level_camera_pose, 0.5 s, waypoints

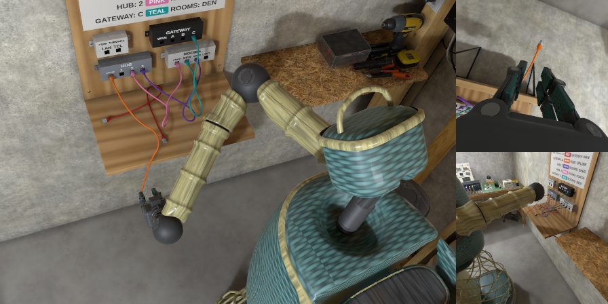R -86 1407 754, -30 61 74, -93 1 -38, 30. Base. Camera 2260, 10 82 56, 99 -12 0
R479852438470561574407501462030 B500500500

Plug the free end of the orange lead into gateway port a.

R469866446515569571402501520033
